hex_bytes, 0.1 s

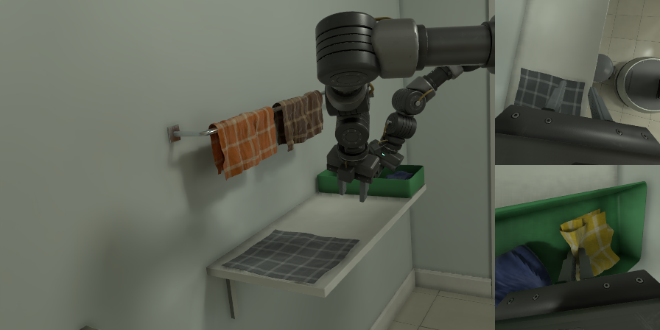R 351 487 1650, -44 85 29, -70 -53 48, 8. L 210 383 1197, 4 87 48, 80 27 -54, 42. Base. Camera 1339, -3 23 97, 99 12 0

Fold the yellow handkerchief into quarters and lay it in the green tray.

7FF8037FD800800800DBE8008008008008008009D4800800800
